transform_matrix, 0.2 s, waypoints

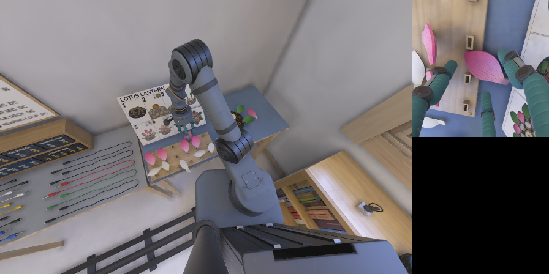R 426 244 41, -13 -5 -99, 37 92 -9, 71. Base. Head -4 61. Camera 5 164 758, 48 -3 -87, -7 -100 0
matrix: -0.918 0.375 -0.132 0.426 0.383 0.923 -0.046 0.244 0.104 -0.093 -0.990 0.041; gripper: 0.071
base: 0.000 0.000 0.000
head: -0.070 1.066

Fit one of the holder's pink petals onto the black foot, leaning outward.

matrix: -0.917 0.375 -0.136 0.424 0.383 0.923 -0.037 0.243 0.112 -0.086 -0.990 0.020
head: -0.073 1.065
